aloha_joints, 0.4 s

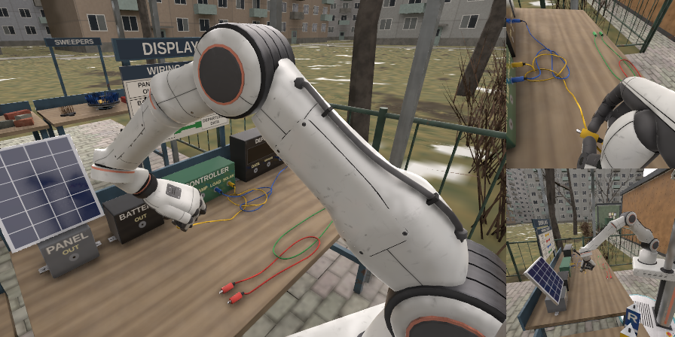R joints -40 43 84 -61 84 144, 633 274 96, 41 3 -91, -20 -97 -13, 0, tips 25 52 154, 26 81 156, 9 64 89, -14 60 80, -31 59 72. Torso joints 537. Base. Camera -66 272 594, 85 -27 -44, -31 -95 -1
[-0.698, 0.747, 1.471, -1.058, 1.469, 2.514, 0.00, 0.025, 0.052, 0.154, 0.026, 0.081, 0.156, 0.009, 0.064, 0.089, -0.014, 0.060, 0.080, -0.031, 0.059, 0.072, 0.537, 0.000, 0.000, 0.000]

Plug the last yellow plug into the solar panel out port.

[-0.836, 0.688, 1.585, -1.044, 1.242, 2.497, 0.00, 0.026, 0.060, 0.151, 0.027, 0.073, 0.152, 0.009, 0.064, 0.090, -0.015, 0.061, 0.079, -0.031, 0.059, 0.072, 0.537, 0.000, 0.000, 0.000]
